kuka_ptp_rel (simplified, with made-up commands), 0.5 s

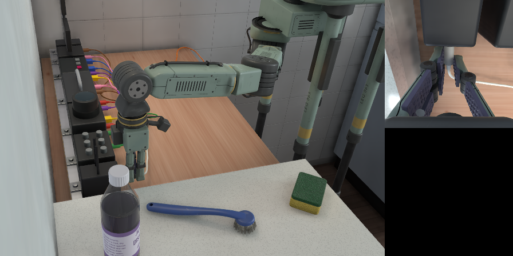R joints -62 103 88 52 -100 -100 7, 767 376 59, -1 0 -100, 2 -100 0, 12. Torso joints 577. Base. Camera 931 1130 714, -31 -77 -56, -94 33 7

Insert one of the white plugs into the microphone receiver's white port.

PTP_REL {A1 1.37, A2 -0.33, A3 -0.42, A4 -1.87, A5 0.62, A6 1.08, A7 0.52}
GRIP(0.3)
SET_base({forward -0.3, left 0.0, turn_left 0.01})
